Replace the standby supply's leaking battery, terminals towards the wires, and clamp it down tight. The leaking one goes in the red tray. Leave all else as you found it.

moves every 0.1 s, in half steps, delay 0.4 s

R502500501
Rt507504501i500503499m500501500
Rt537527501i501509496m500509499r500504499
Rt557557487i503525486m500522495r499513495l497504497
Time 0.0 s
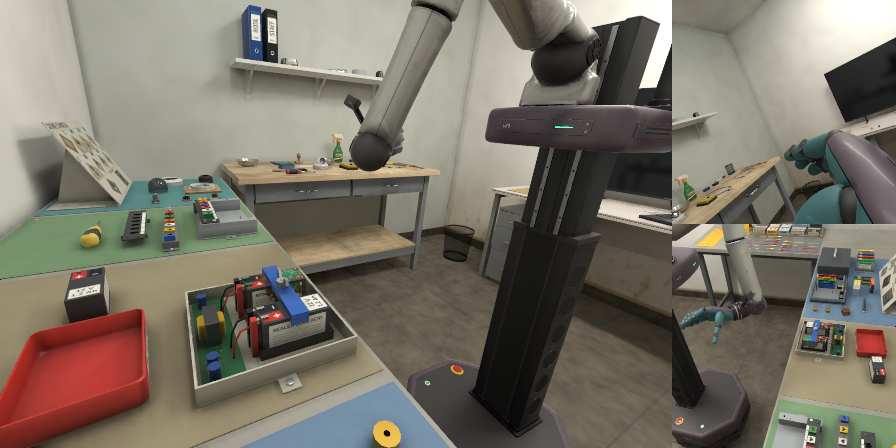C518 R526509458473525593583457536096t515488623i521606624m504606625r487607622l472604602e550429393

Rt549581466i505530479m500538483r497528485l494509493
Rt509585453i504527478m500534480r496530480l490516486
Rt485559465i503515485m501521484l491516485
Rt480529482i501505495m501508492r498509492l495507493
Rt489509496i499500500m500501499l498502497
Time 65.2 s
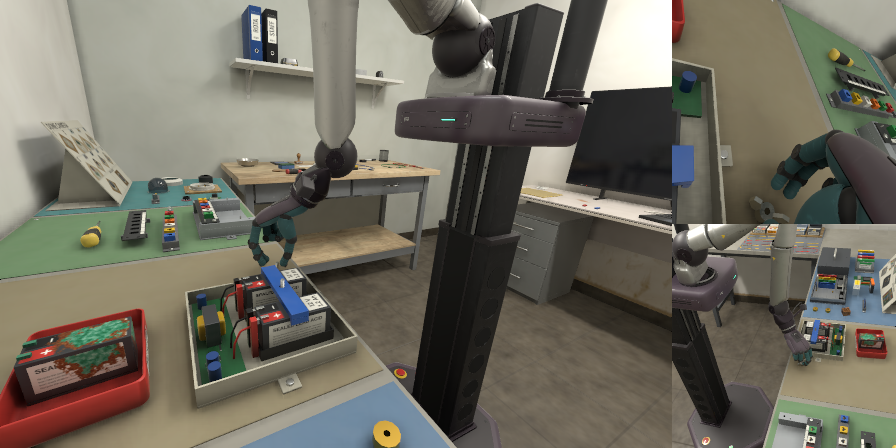C518 R473566388500600500402500518026t515527624i524567625m507568626r490540566l479539559e497426379

R501506503t500504500i500496500m500495500
Rt500504500i500496500m500496500
R502500501t500504500i500495500m500496500
Rt500499500i500495500m500501500
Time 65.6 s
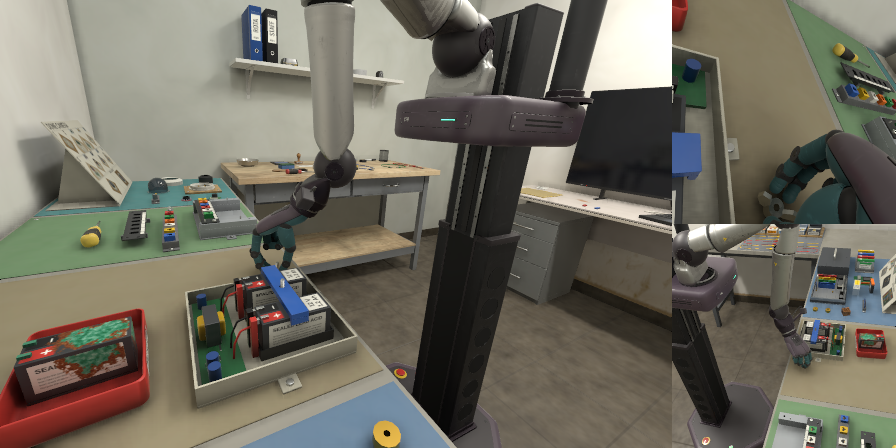C518 R473570388500600500402500518017t515531624i524564625m506562625r490540566l479539560e495431378

Rt500504498i500499499m500498499
Rt501509497i499499499m500496498r500500497l500500498
R501496503t501509498m500497499l500500497
R501490503t501507498r500500497
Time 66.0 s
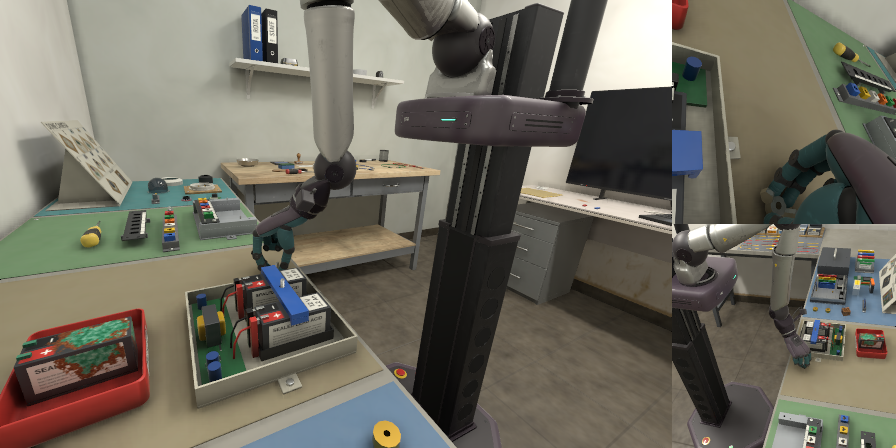C518 R473570388500600500402500518011t515533625i524559626m506559626r491540566l479539560e495431378

R501474503i500497499r500500497l500500497
R501454503t500506499
R501424503m500497499r499500497l500501498
R503402499500498500500i499496499r499500497l500501498
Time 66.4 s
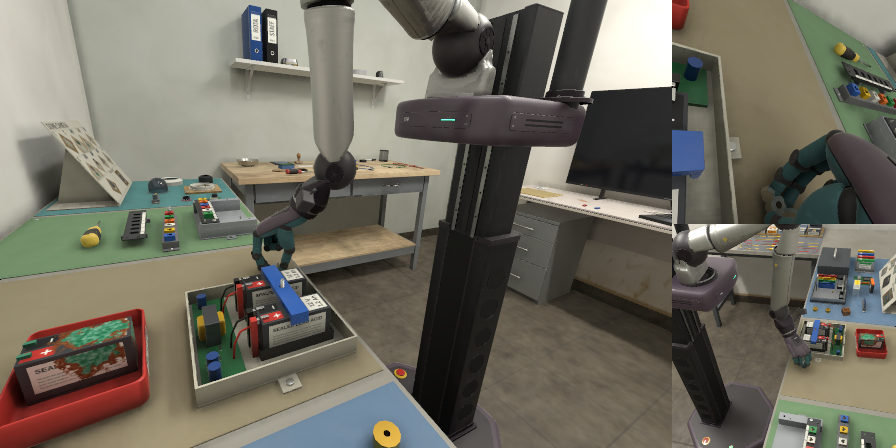C518 R473570388500600500402500518010t516535624i523560625m507559625r491540563l479539557e495431378

R506400485500494500500t500506498r500501498
R511414468500486500500t500507498r500501498l500501498
R518444442500476500500
R522472420500466500500m499496498r500501498l500501499
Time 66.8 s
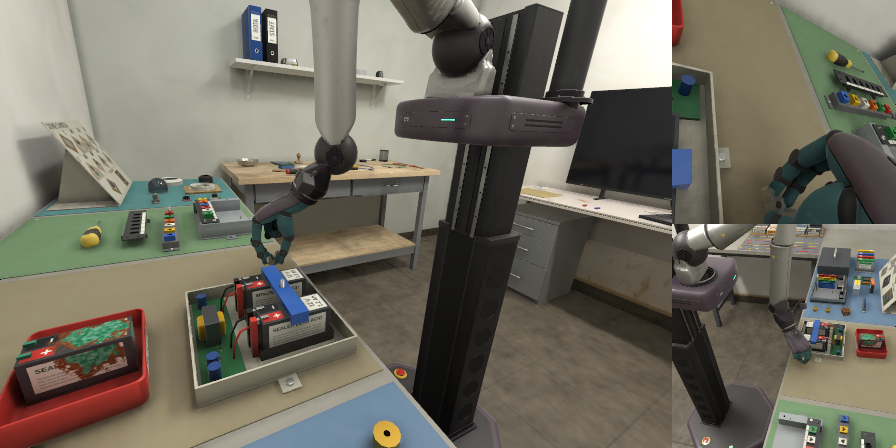C518 R473559388500600500402500517010t516534625i524560625m507559625r490540560l479540554e500420380

R528492406500460500500
R530498398500456500500r500501499l500501499
R530498396498454499500r500501499
R530498398498456499500
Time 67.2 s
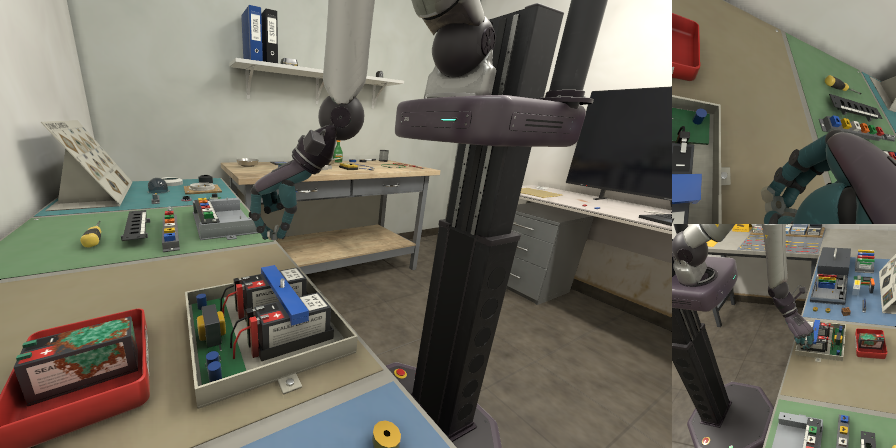C518 R475548381500600500400500508010t516534624i524560625m507559625r490541558l478541552e508409380

R526500411498462499500t500509497i499495498r499501499
R524504428500468500500
R516512452500478500500m500496498
R509518473
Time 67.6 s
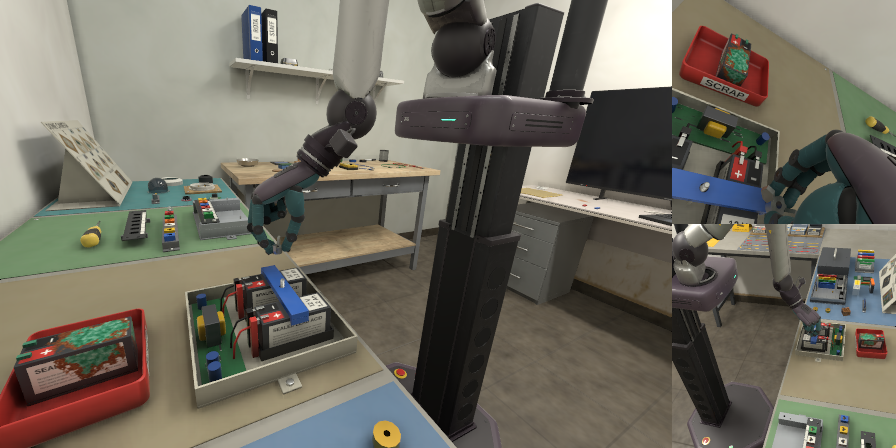C518 R481547361500600500402500479010t516534624i524560625m506559625r490542556l478542551e514408374

R505516489
hold
hold
hold
